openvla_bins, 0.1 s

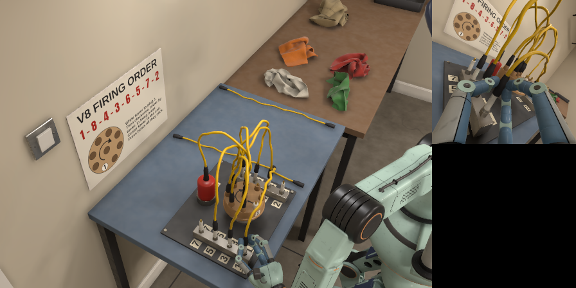R 89 272 1140, -42 -74 52, 90 -31 30, 7, tips 0 -17 146, 6 7 141, -4 8 140. Base. Camera 1904, 1 -73 -69

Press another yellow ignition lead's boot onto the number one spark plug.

128 128 128 128 128 128 10 128 122 130 132 131 130 124 131 130 128 128 128
